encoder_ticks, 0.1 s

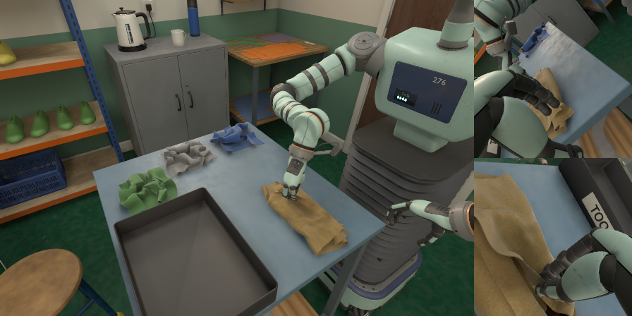R joints 65 33 -52 99 73 -100 78, 531 -34 45, -13 -5 -99, 93 34 -14, 0, tips 12 33 105, 18 42 105, 3 40 106. L joints 36 58 -12 109 132 -99 -18, 445 221 113, 0 -14 -99, -4 99 -14, 48, tips 13 -9 104, 18 -69 106, 4 -70 105. Torso joints 200. Base. Camera 935 335 576, -41 -68 -60, -85 52 -1
2791,2420,1458,3176,2879,912,2940,0,12,33,105,18,42,105,3,40,106,2458,2707,1912,3285,3547,920,1846,48,13,-9,104,18,-69,106,4,-70,105,200,0,0,2048

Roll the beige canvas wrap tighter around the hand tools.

2791,2420,1458,3176,2879,912,2940,0,15,59,95,15,25,98,4,31,102,2458,2707,1912,3285,3547,920,1846,49,13,-8,104,18,-69,105,3,-69,105,200,0,0,2048
